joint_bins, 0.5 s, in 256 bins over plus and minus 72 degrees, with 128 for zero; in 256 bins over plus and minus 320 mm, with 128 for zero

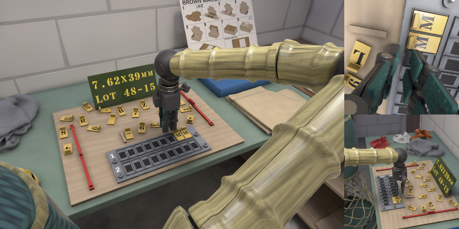R joints 125 42 56 116 -71 -72 -58, 652 -155 66, 0 0 -100, -85 -53 0, 16. Torso joints 497. Base. Camera -9 -295 632, 78 15 -61, 20 -98 2

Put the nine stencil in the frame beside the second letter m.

132 107 125 125 137 140 217 36 129 128 128 128
